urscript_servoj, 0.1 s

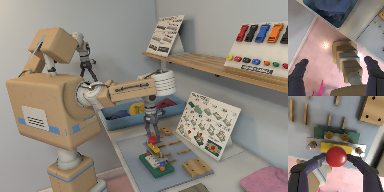R joints 126 74 -128 139 -80 3 -91, 243 -398 931, 0 0 -100, -45 -89 0, 43, tips 0 -29 146, 0 30 147. L joints 140 12 -112 88 -83 48 -110, 377 159 1160, 0 0 -100, 0 -100 0, 126, tips 0 75 146, 0 -74 147. Torso joints 512. Base. Camera -624 -977 1497, 78 55 -30, 54 -83 -10
servoj([2.2017, 1.2876, -2.2361, 2.4179, -1.3999, 0.0545, -1.5949]) # right
rq_move(169) # right
set_thumb([0.000, -0.029, 0.146]) # right
set_index([0.000, 0.030, 0.147]) # right
servoj([2.4488, 0.2057, -1.9564, 1.5404, -1.4510, 0.8388, -1.9249]) # left
rq_move(0) # left
set_thumb([0.000, 0.075, 0.146]) # left
set_index([0.000, -0.074, 0.147]) # left
set_torso([0.512])
set_base([0.000, 0.000, 0.0000])

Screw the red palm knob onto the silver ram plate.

servoj([2.1924, 1.2896, -2.2392, 2.4144, -1.3948, 0.0441, -1.6003]) # right
rq_move(199) # right
set_thumb([0.000, -0.013, 0.141]) # right
set_index([0.000, 0.005, 0.139]) # right
